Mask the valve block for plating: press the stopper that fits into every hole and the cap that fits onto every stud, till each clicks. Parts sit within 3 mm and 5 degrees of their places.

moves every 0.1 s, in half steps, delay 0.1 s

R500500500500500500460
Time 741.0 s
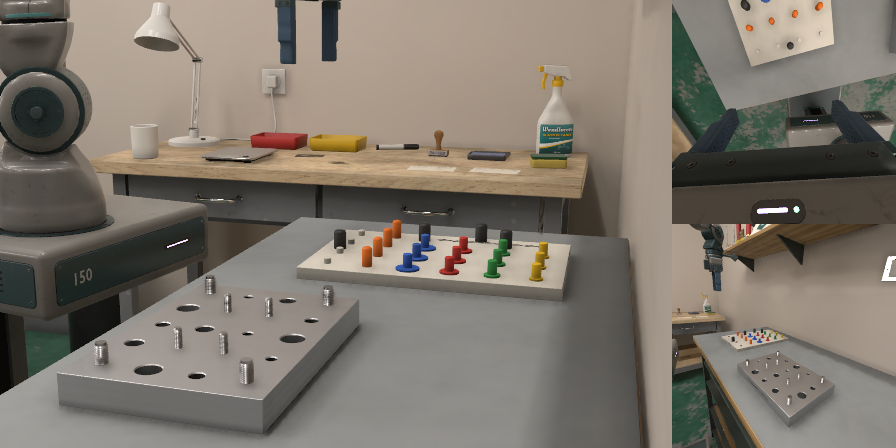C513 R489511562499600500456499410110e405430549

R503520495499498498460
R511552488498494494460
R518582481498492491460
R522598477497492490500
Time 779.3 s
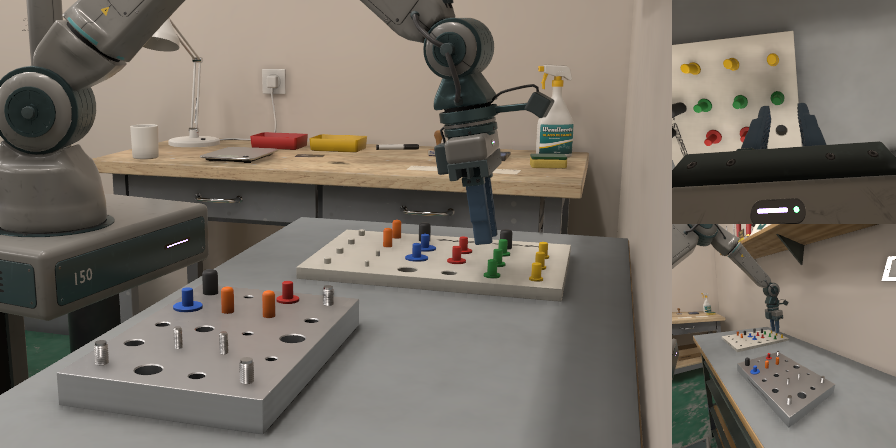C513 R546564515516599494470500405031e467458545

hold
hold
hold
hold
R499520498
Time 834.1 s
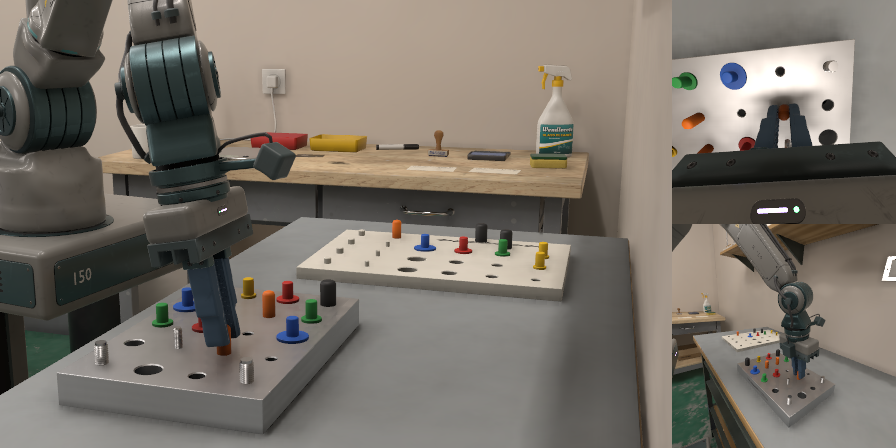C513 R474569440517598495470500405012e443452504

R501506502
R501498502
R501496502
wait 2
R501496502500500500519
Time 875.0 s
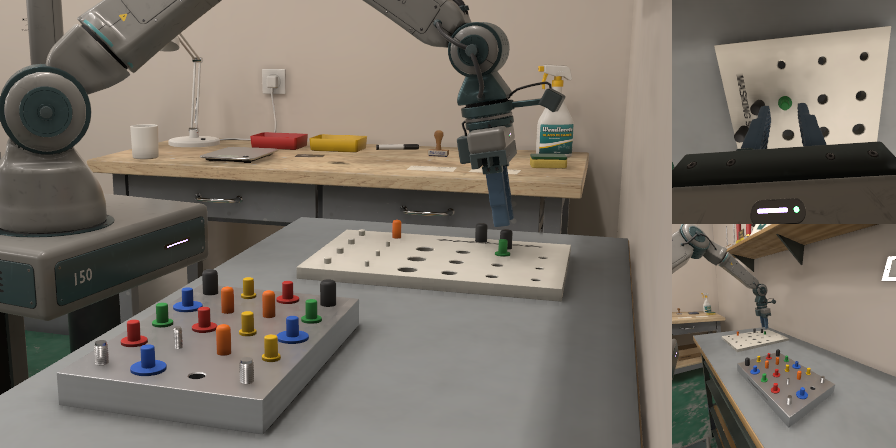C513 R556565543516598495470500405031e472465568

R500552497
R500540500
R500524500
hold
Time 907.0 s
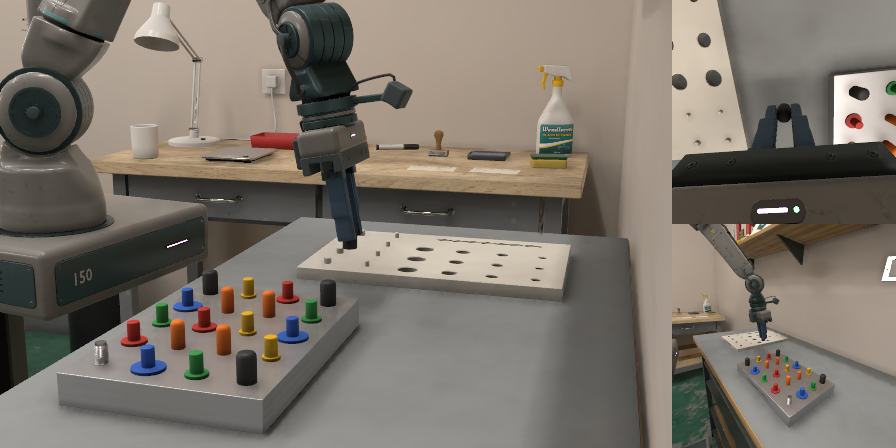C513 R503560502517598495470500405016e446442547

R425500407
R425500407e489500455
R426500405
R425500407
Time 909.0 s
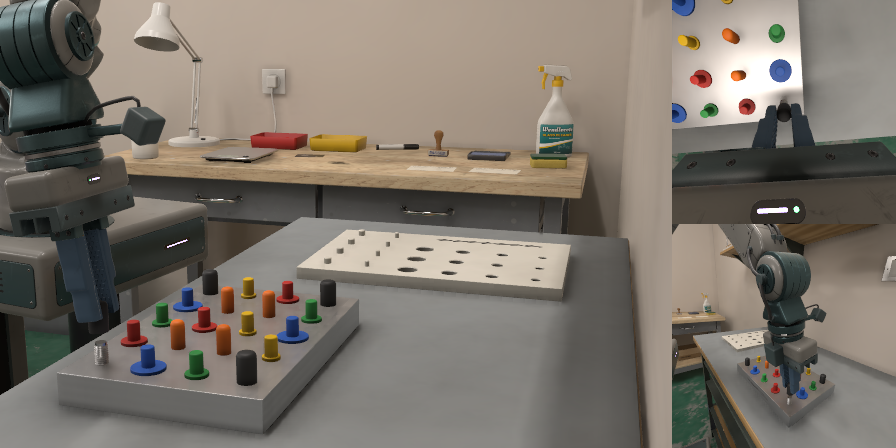C513 R449562434517598495470500405016e437449505

R501532502
R501534502
R500530500
R500524500
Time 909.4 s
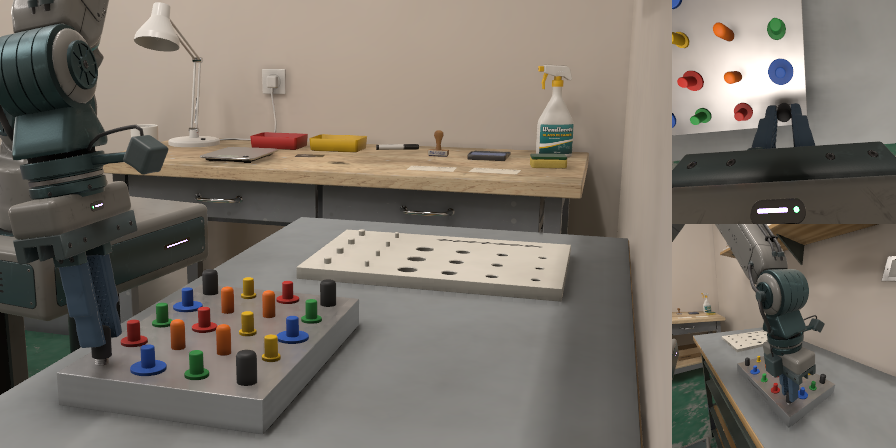C513 R449568434516598495470500405016e438451503

R503518500
R503518500
hold
R501514502
R501504502
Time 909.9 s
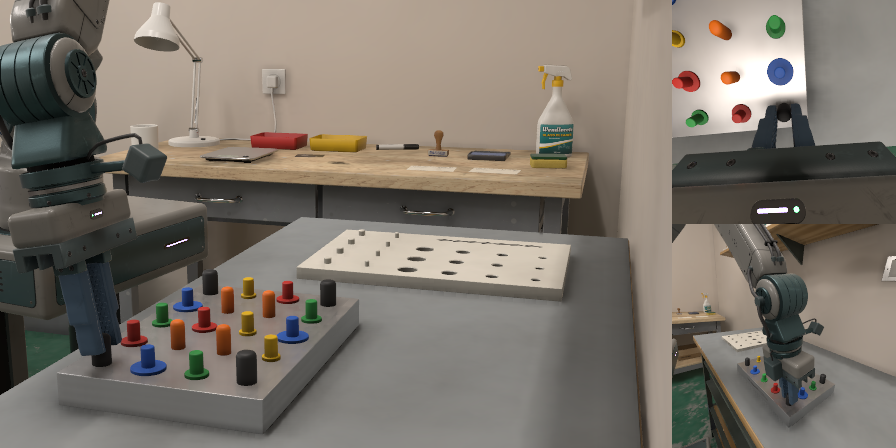C513 R449569434517598494470500405016e438452501

R501498502
hold
hold
R500498500501500502515
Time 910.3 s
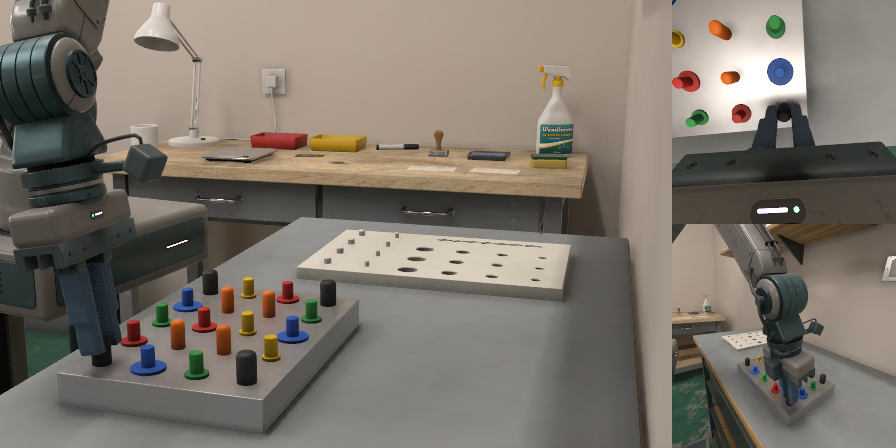C513 R449569434517598494470500405016e438451502

hold
hold
hold
R500494500
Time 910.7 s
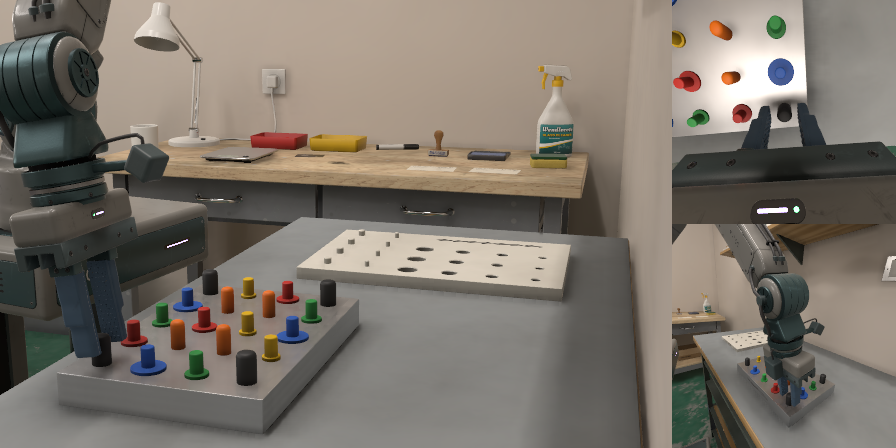C513 R449569434516599495470500405031e439451502

R500474500
R501448502
R505424509
R512412518e483464555
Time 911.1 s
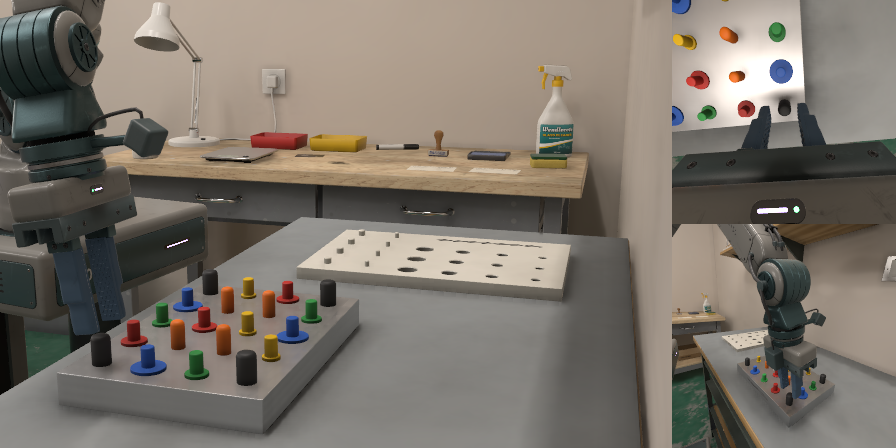C513 R449561434516599495470500405031e437449504

R517410530e481462562
R524414540e476464566
R529418546e469464566
R533422550e463468563
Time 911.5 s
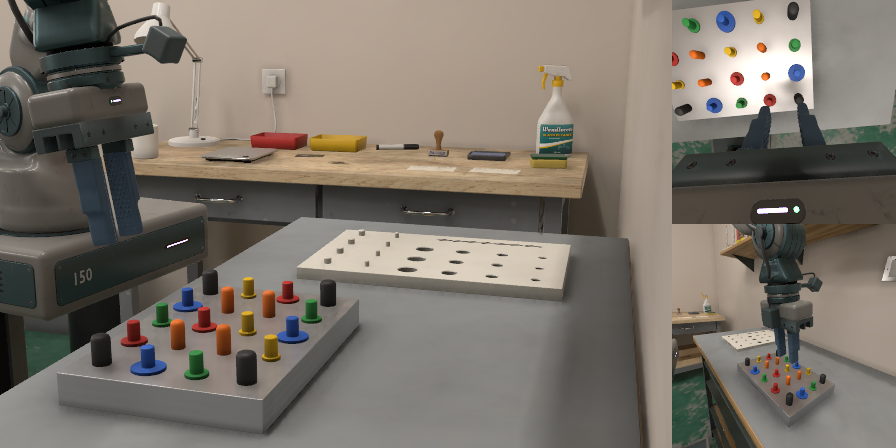C513 R452545439516599495470500405031e433442517

R535424556502500499500e459470561
R537428558
R538430559
R535436556
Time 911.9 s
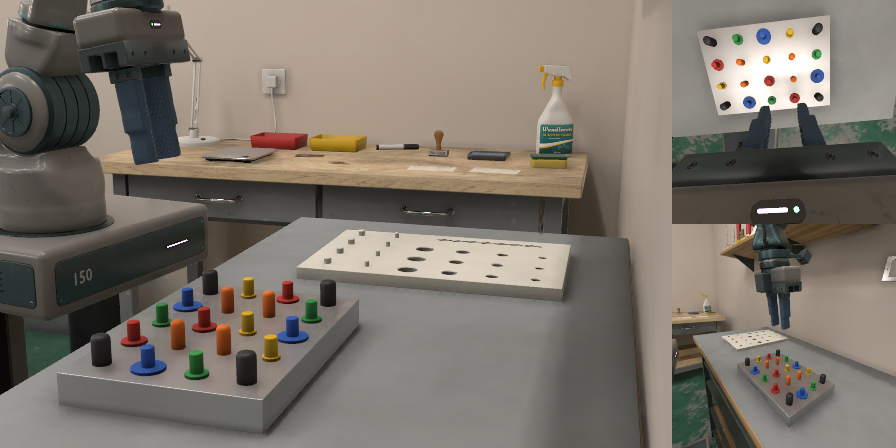C513 R460528452517598495470500405031e425435529

R522458536
R509484514
hold
hold
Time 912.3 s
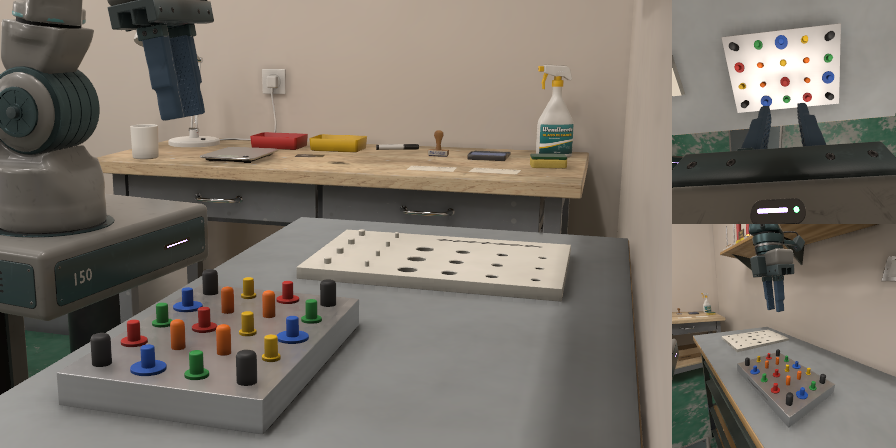C513 R464521458516599495470500405031e418433535

hold
hold
hold
hold
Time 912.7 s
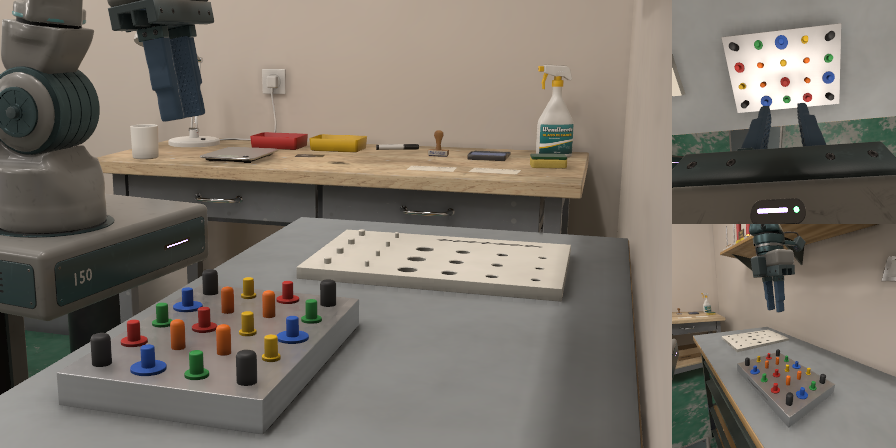C513 R464521458516599495470500405031e418433535

hold
hold
hold
hold
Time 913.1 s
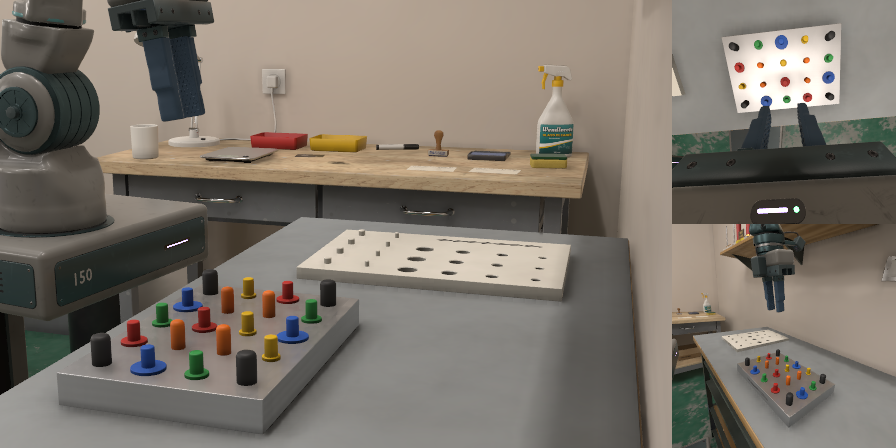C513 R464521458516599495470500405031e418433535

done
